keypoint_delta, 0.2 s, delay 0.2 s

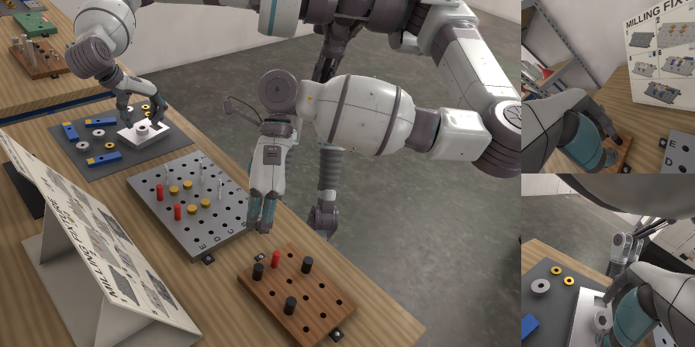R -268 687 1005, 1 100 1, 84 -2 54, 48, tips 21 24 153, 34 92 155, 9 92 154. L 64 613 588, -1 100 -6, -4 6 100, 23, tips 21 -37 154, 33 -79 155, 9 -80 155. Camera 755, 7 64 76, 99 -12 0

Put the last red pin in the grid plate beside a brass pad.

R500500500496500497504500502t500500500i500500500m500499500 L549565472501500505505502506t500500500i500501499
